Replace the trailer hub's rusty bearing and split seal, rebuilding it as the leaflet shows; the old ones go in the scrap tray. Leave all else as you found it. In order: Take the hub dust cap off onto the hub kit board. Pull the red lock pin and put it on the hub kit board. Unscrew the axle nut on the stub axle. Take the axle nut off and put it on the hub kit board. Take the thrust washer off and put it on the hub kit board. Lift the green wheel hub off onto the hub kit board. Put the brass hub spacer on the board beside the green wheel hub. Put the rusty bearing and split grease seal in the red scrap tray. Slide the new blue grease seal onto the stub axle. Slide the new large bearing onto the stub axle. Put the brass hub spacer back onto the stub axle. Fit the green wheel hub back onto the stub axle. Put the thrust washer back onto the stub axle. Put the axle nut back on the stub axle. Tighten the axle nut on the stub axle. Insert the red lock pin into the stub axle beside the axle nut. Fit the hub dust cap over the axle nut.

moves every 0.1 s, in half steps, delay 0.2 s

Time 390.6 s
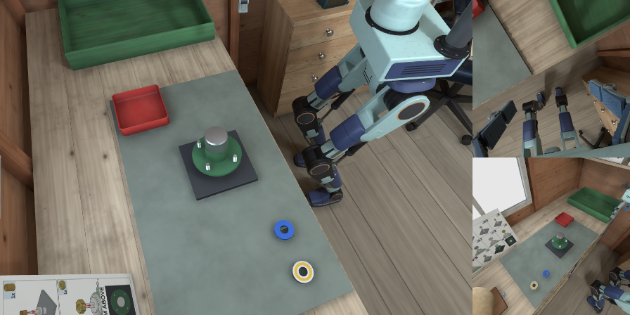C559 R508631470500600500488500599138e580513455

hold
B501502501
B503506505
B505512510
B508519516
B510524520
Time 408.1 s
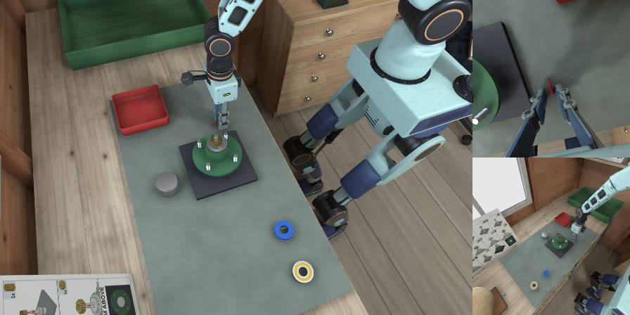C559 R495678392500600500465500594022e543534397

R500438500500516500500
R500414500500542500500
R501402494500564500500
R501400484500576500500
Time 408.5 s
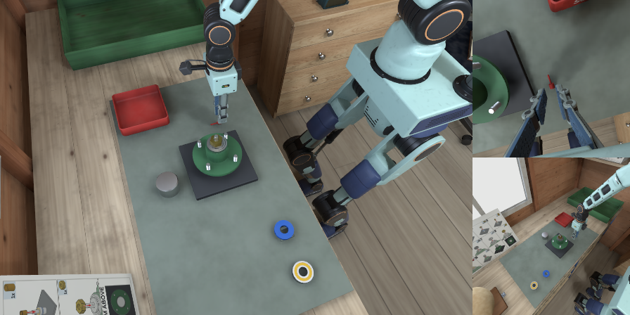C559 R495665393500600500480500598022e551527396

R499412473499582498520
R497434460499588498500
R497452447499594498500
R497466434499598498500
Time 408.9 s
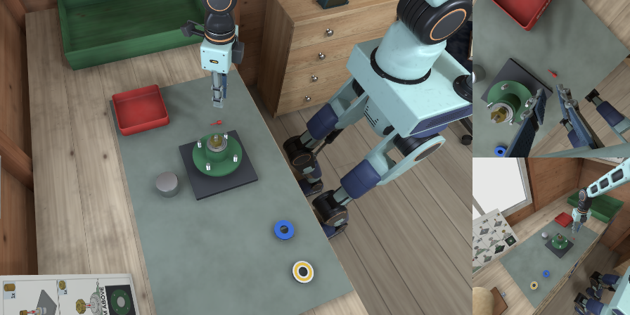C559 R495646387499600500541501591035e562519390

R496474425499598498500
R496480422500596497500
R496480425502594499500
R497484434500584500500
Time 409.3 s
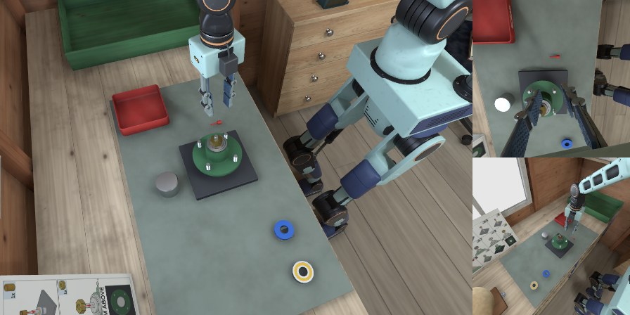C559 R494640372500600500592500540042e566520380

R497492444498570501500
R497508460498550501500
R498526474500530500500
R499544488500514500500
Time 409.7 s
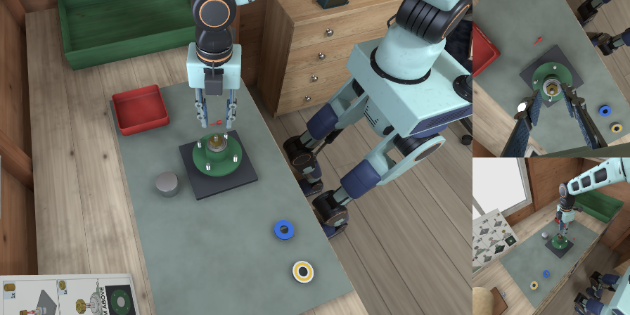C559 R493638360500600500600500492042e568521373

R499550498
R501544502
R500534500
hold
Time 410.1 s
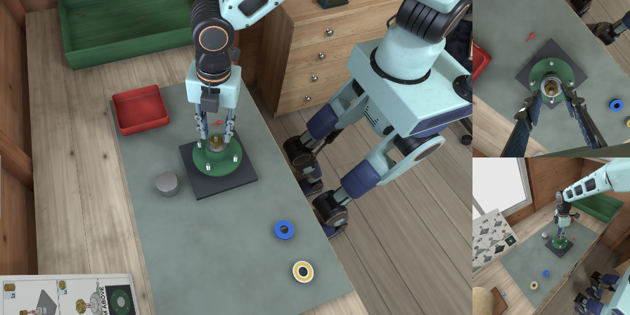C559 R493647358500600500598500483042e565525369

R500504500
hold
R500500500
R498500501500500500476
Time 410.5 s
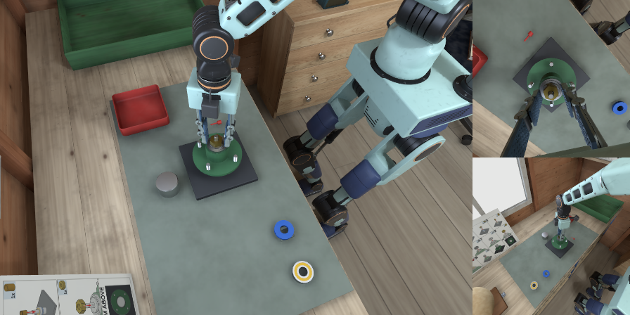C559 R493650358500600500598500483042e563527368

hold
R500500500
hold
hold
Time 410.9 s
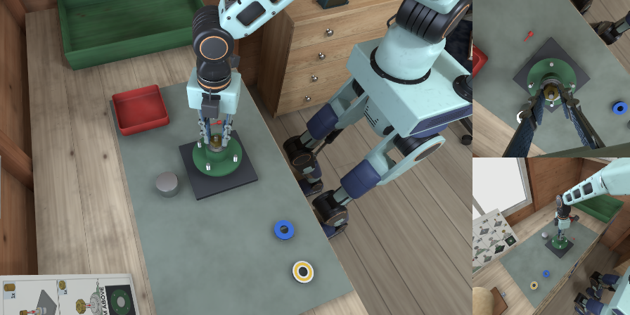C559 R493650358500600500598500483027e563527368

hold
R500500500500482500500
R500500500500438500500
R500500500500400500500
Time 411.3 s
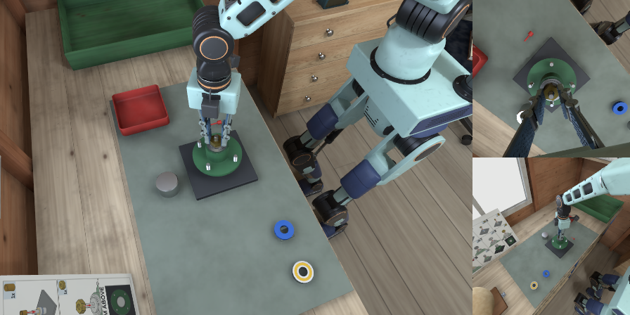C559 R493650358500600500599500484026e563527368

R500500500500388500500
R502500499500386500500
R502500499500388500500
R502500499500386500500
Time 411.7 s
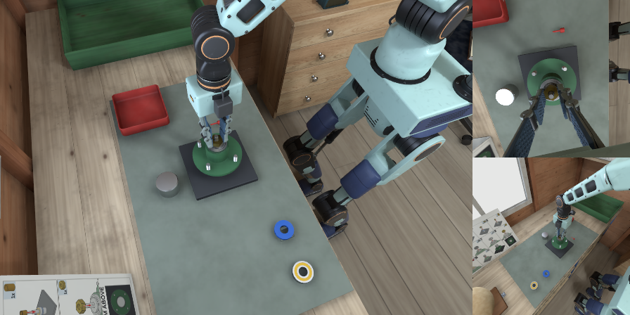C559 R493650358500600500578500562026e560525375

R501500502500388500500
R501500502501388502500
R503500500501388502500
R503500500500386500500
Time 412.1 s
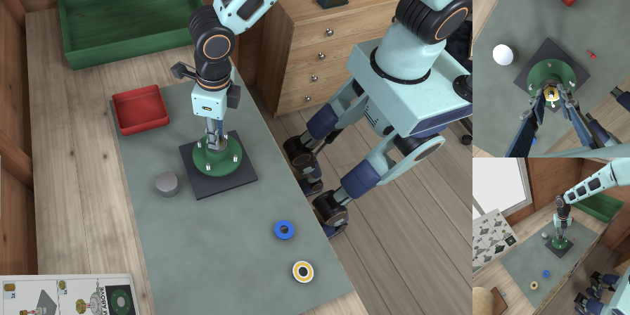C559 R493650358500600500515500599026e558525380

R501500502500386500500
R501500502500388500500
R501500502500386500500
R501500502500384500500
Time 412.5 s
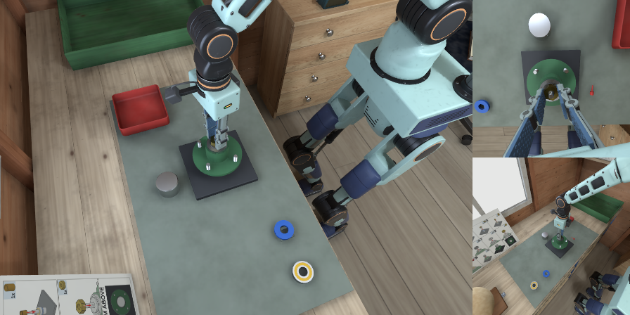C559 R493650358500600500428500569026e555525388

R501500502500386500500
R501500502500386500500
R501500502501386502500
R501502502501386502500
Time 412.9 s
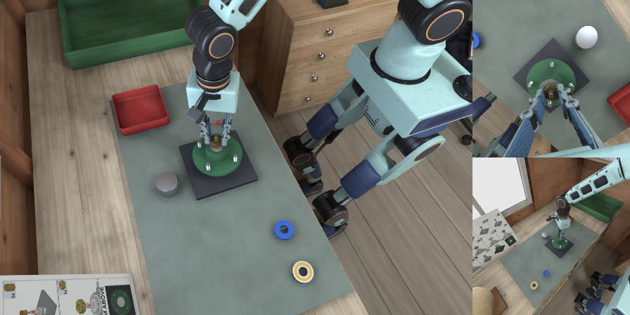C559 R493650358500600500400500501026e553525393

R501502502500386500500
R501502502500388500500
R501502502500388500500
R501502502500404500512
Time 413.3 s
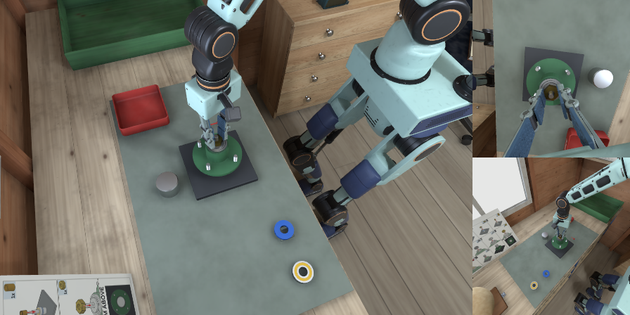C559 R493650358500600500442500419026e549528401

R501502502500448500500
hold
hold
R500500500500518500500
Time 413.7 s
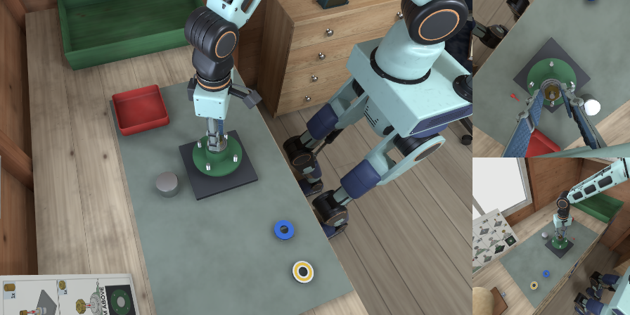C559 R493650358500600500483500401038e548529405

R500500500500562500500
R500498500500600500500
R499498498500614500500
R500500500500616500500
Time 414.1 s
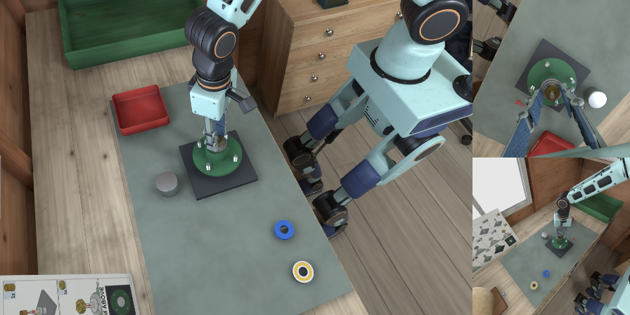C559 R493650358500600500444500417038e549528401

R500500500500614500500
R500500500500616500500
R499498498500614500500
R500500500500616500500
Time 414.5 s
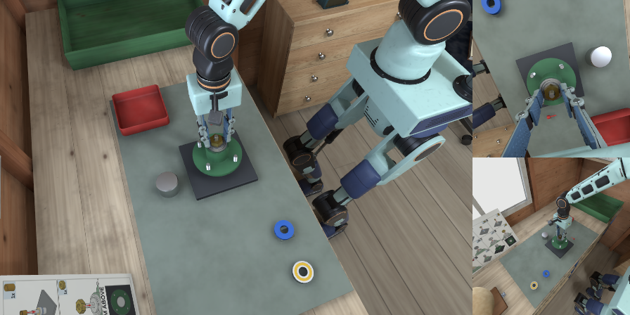C559 R493650358500600500401500489038e552526394

R500500500500614500500
R500500500500614500500
R500500500500614500500
R500500500500614500500
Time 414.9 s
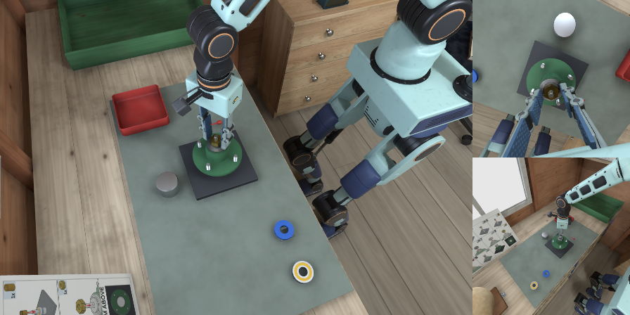C559 R493650358500600500428500570038e555525387

R500498500500616500500
R499498498500614500500
R500500500499614498500
R500502500499616498500
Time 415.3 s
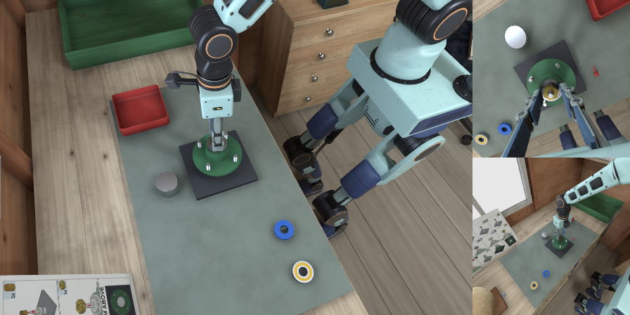C559 R493650358500600500496500600038e558524382

R500500500500612500500
R502500499500614500500
R502500499500616500500
R500500500500614500500
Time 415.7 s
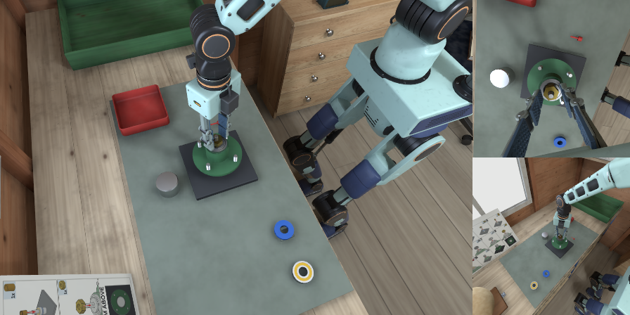C559 R493650358500600499574500567038e560525376

R500500500500614500500
R500500500499616498500
R500500500499614498500
R500500500500596500500
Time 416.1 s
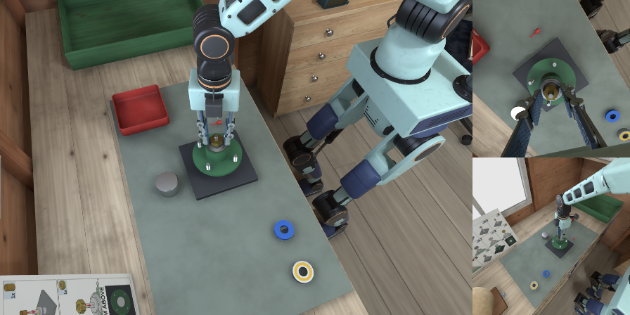C559 R493650358500600499597500475038e563527367

R500500500502554499500
hold
R497502500500500500500
R500500500
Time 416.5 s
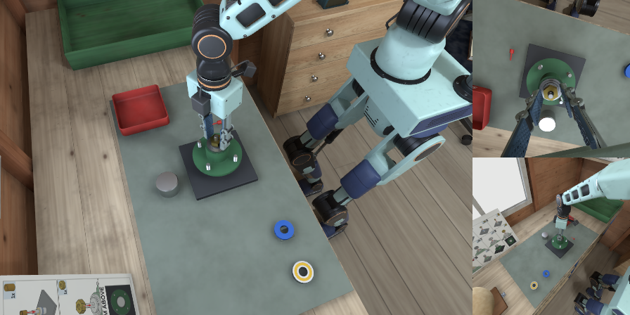C559 R493650358500600500576500435038e564528363

R500500500500498500480
hold
hold
hold
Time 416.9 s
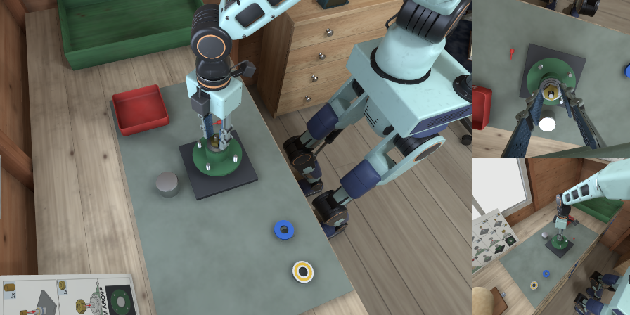C559 R493650358500600500577500436028e564528363

hold
hold
R502500499500482500500
R502500499501438502500
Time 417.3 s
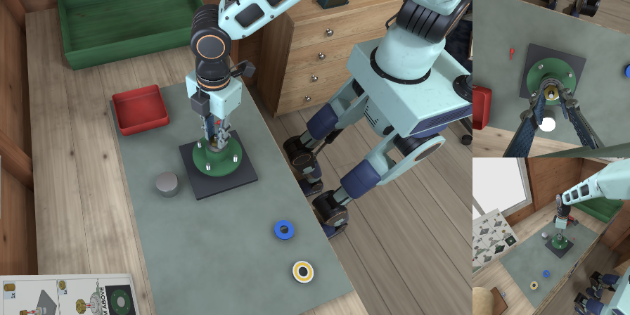C559 R493650358500600500577500436026e564528363

R502500499501400502500
R500500500500388500500
R500500500500386500500
R500500500500384500500
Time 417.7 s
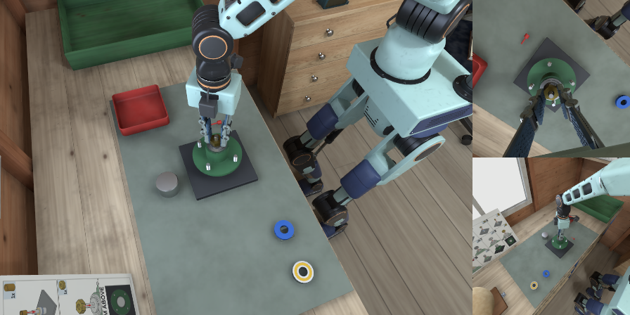C559 R493650358500600500599500484026e563527367

R500500500500386500500
R502500499500384500500
R501500502500384500500
R501500502500384500500
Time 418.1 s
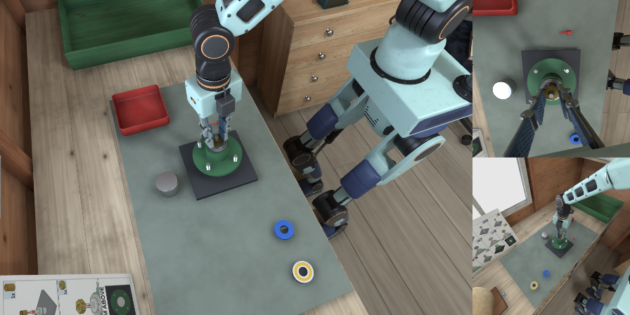C559 R493650358500600500569500573026e560525376

R501500502500384500500
R501500502500386500500
R503502500500384500500
R503502500500384500500
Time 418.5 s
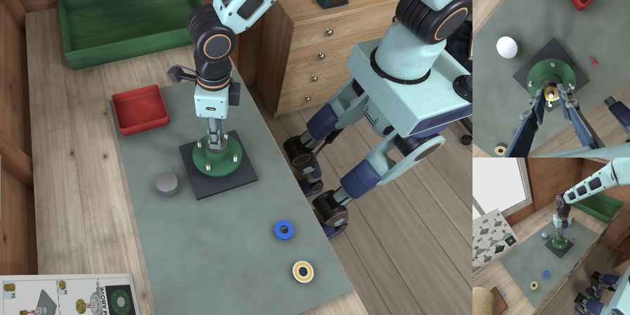C559 R493649358500600500488500599026e557525382

R503502500500384500500
R501502502500384500500
R501502502500386500500
R503502500500384500500
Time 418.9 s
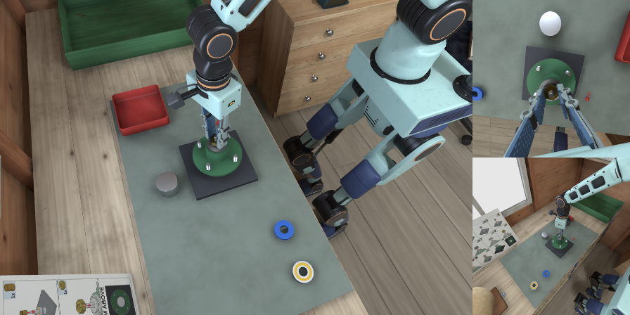C559 R493649358500600500416500555026e555525389

R503502500500384500500
R503502500500384500500
R503502500500384500500
R503502500500386500500
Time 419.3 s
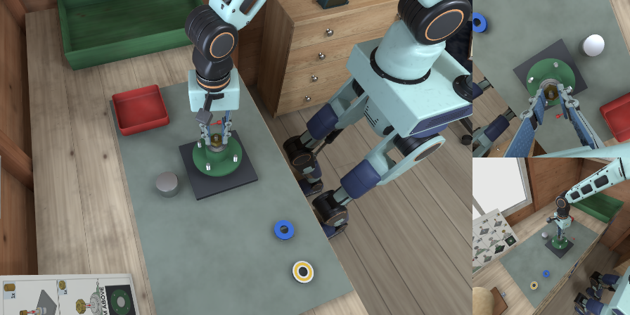C559 R493649358500600500404500471026e552526395

R503502500500386500500
R503502500500386500500
R503502500500402500512
R503502500500448500500
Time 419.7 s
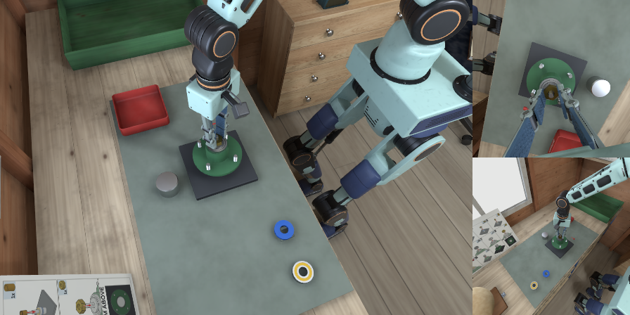C559 R493649358500600500461500408026e549528402

hold
hold
R498500501500520500500
R498500501500564500500
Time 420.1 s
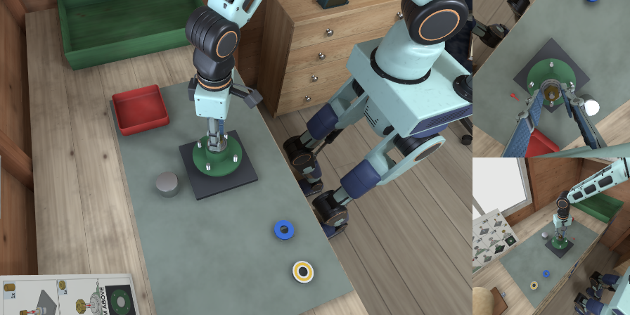C559 R493649358500600500484500401038e548529404

R500500500498600501500
R500500500498612501500
R500500500500614500500
R499500498499614498500
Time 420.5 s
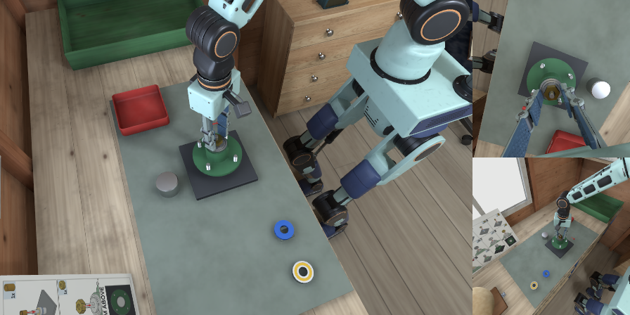C559 R493650358500600500435499424038e550527401

R499498498500616500500
R500498500500618500500
R502500499500616500500
R500500500500616500500
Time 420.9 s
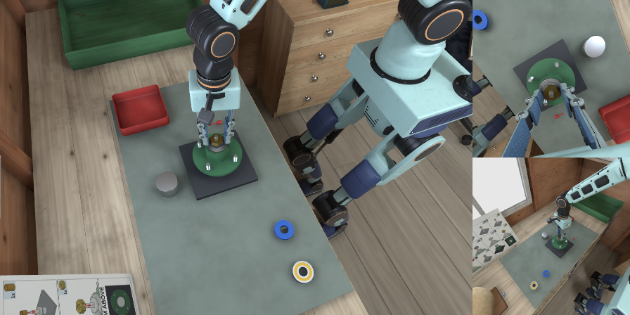C559 R493649358500600500401500511038e554525392

R500500500500612500500
R500500500499612498500
R500500500499614498500
R500500500500616500500
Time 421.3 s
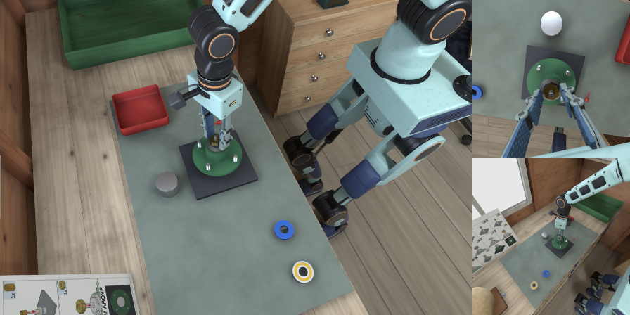C559 R493650358500600500436500577038e556524387

R499500498500616500500
R499500498500616500500
R500500500500614500500
R500500500500614500500
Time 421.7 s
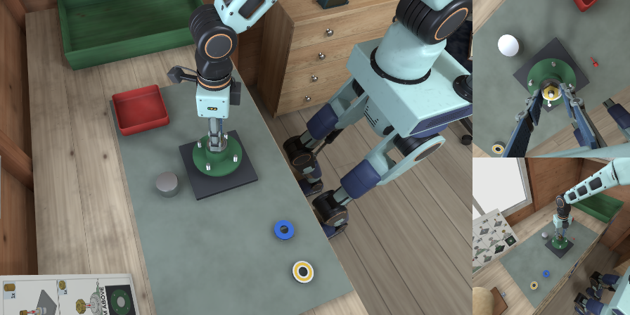C559 R493650358500600500518500598038e558524381

R500500500500614500500
R500500500500614500500
R500500500499614498500
R500500500499614498500
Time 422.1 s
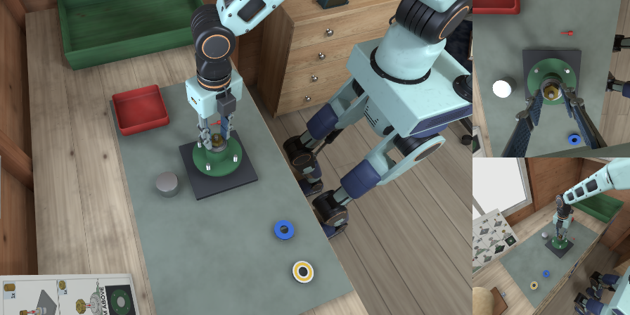C559 R493649358500600500592500540038e561525372

R500500500500616500500
R502500499500618500500
R500500500500596500500
R498500501500552500500
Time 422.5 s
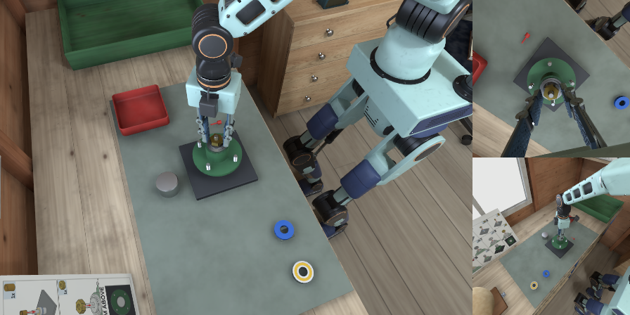C559 R493649358500600500594500466038e563527367

hold
hold
R500500500500500500500
hold
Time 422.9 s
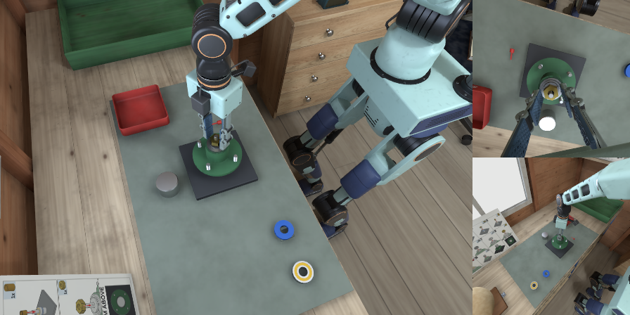C559 R493649358500600500577500436038e565528363

hold
R500500500500500500480
hold
hold
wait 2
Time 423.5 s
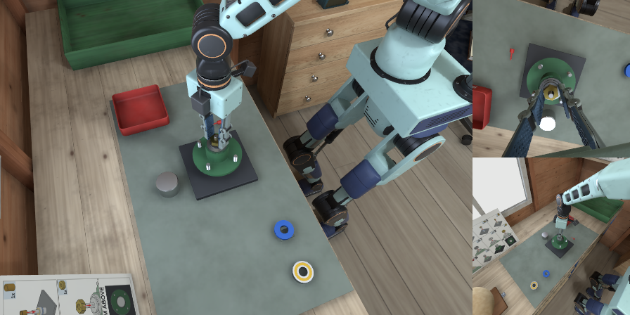C559 R493649358500600500577500436027e565528363

hold
R502500499500482500500
R502500499500436500500
R502500499500400500500
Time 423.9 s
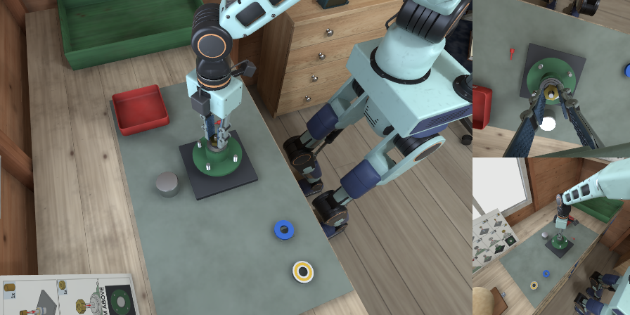C559 R493649358500600500578500437026e565528363

R502500499501388502500
R502500499501386502500
R502500499501384502500
R500500500500386500500
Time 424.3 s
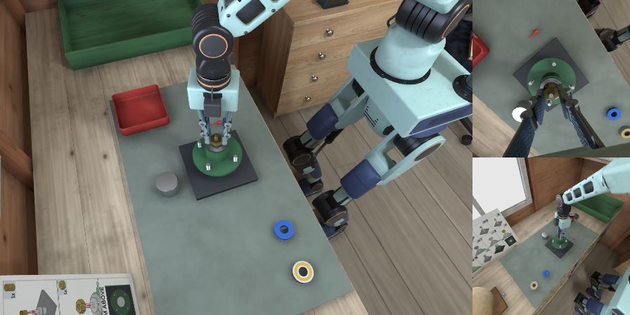C559 R493649358500600500599500517026e562526370

R500500500500382500500
R503500500500384500490
R503500500500386500500
R503502500500384500500
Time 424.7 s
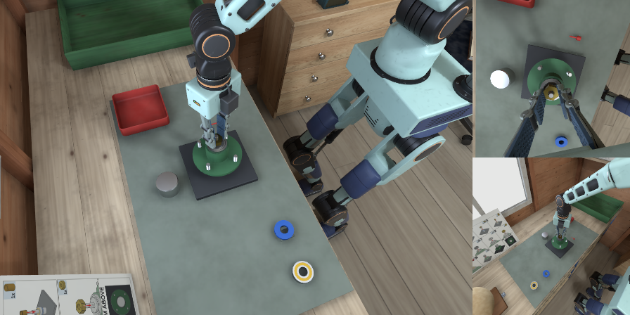C559 R493649358500600500560500580026e560525376

R501502502500386500500
R501502502500384500500
R503502500501382502500
R503502500501384502500
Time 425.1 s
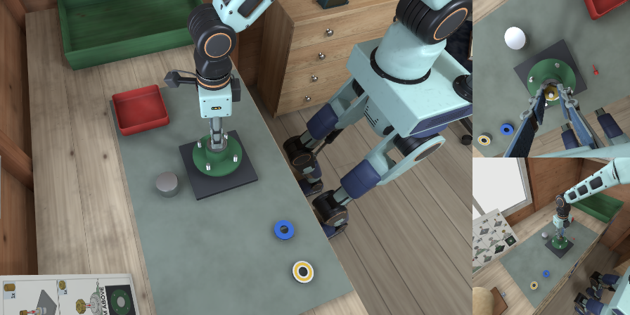C559 R493649358500600500467500594026e557524384

R503502500500384500500
R501502502500384500500
R503502500500386500500
R503502500502384499500
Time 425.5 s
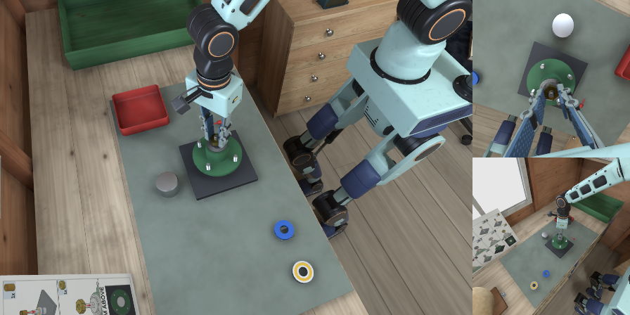C559 R493649358500600500406500535026e555525391

R503502500500386500500
R503502500500386500500
R503502500501386502500
R503502500500386500500
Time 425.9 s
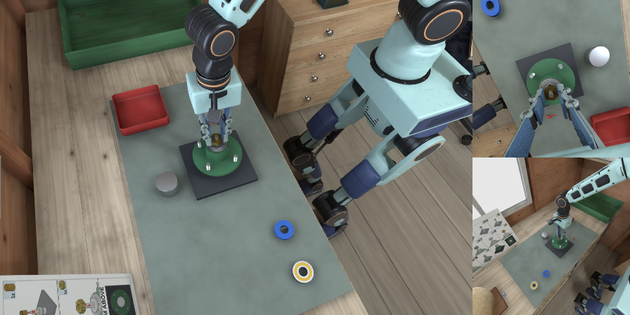C559 R493649358500600500413500451026e552526397

R503502500500384500500
R503502500500404500512
R503502500500448500500
R501502502500486500500
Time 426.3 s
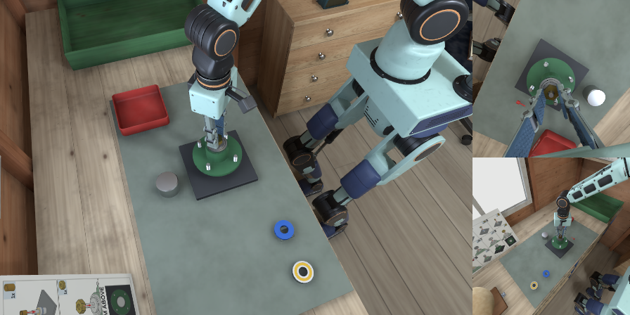C559 R493649358500600500470500405026e549528402

hold
R498502501500520500500
R500500500500564500500
R500500497500600500500
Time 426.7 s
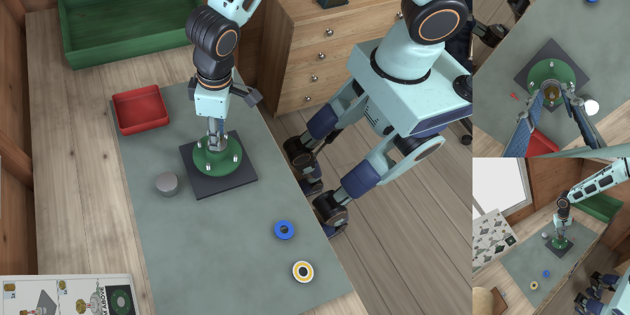C559 R493649358500600500478500402038e549528404

R500498500500614500500
R498498501500616500500
R500500500500614500500
R499500498500614500500
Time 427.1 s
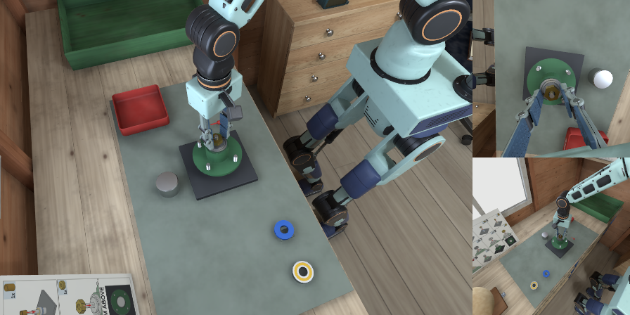C559 R493649358500600500414500448038e552526397

R500500500500614500500
R500500500500614500500
R500500500500614500500
R500498500500614500500
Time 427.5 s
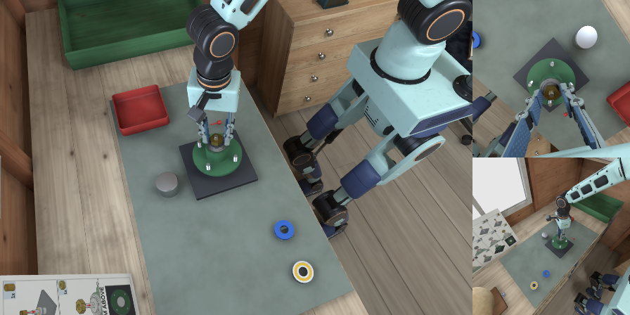C559 R493649358500600500406500533038e554525390

R500498500500616500500
R500500500500614500500
R499500498500614500500
R500500500500616500500
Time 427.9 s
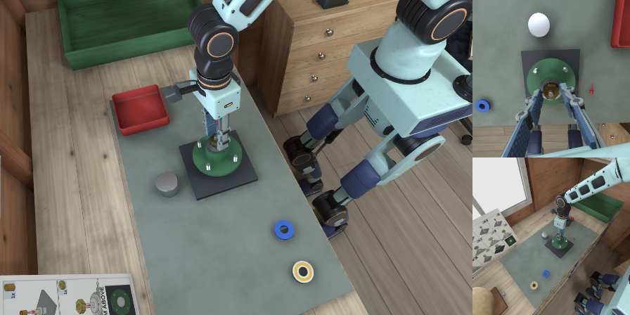C559 R493649358500600500463500593038e557524384

R500500500500616500500
R500500500500616500500
R500500500500614500500
R500500500500612500500
